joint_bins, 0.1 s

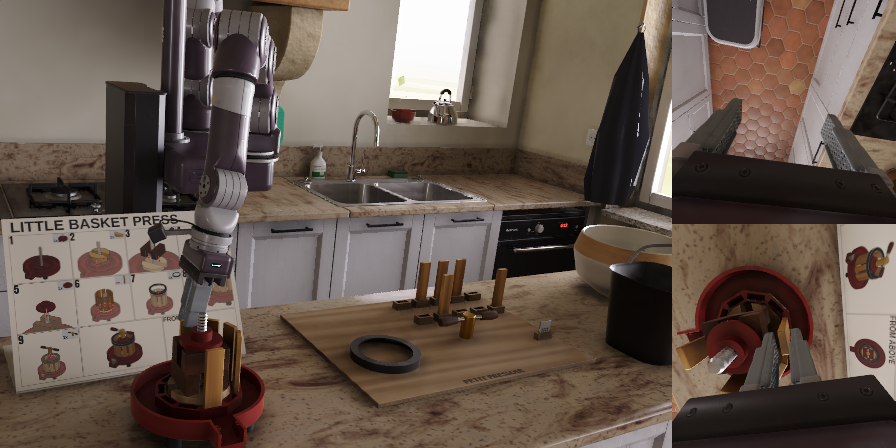R joints 119 47 17 94 -36 18 -86, -184 -546 154, -21 -1 -98, -1 100 -1, 18. L joints 60 -9 29 120 0 40 -60, 189 415 354, 0 0 -100, 0 100 0, 94. Torso joints 996. Base. Camera -546 -1574 623, 50 82 -26, 86 -50 10

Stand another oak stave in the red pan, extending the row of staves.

128 128 127 128 129 129 127 62 128 128 128 128 128 128 128 255 128 128 128 128
